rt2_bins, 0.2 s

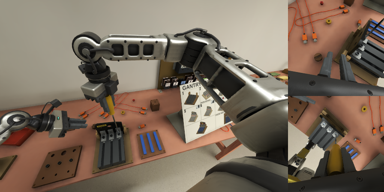R 410 -18 271, 0 0 -100, 71 -71 0, 25. L 488 126 131, 15 -70 -70, -98 -20 -1, 18. Base. Camera 118 -34 540, 70 -31 -64, -41 -91 0

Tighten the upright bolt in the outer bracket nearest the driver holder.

0 128 128 125 128 128 137 219 128 128 128 128 128 128 213 128 128 128
